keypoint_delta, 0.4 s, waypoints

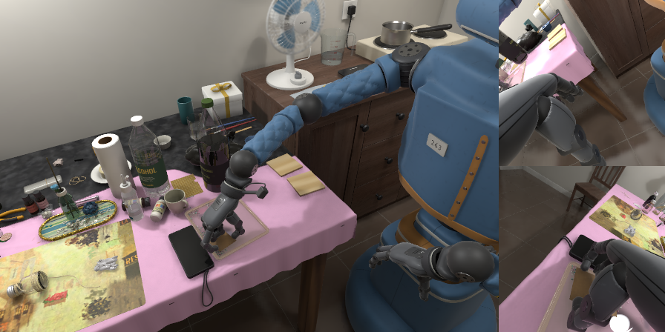R -100 710 568, 11 98 -17, -87 1 -50, 28, tips 17 17 108, 27 77 109, 6 45 66, -13 41 58. L 330 721 463, 0 100 0, 52 0 -85, 96, tips 17 13 122, 29 -106 123, 6 -107 125, -18 -107 121. Camera 720, -3 62 78, 100 5 0

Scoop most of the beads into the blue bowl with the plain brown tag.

R480500530487500493513500508t500503499i499495499m500500500r500500500 L500499500499501501499501501
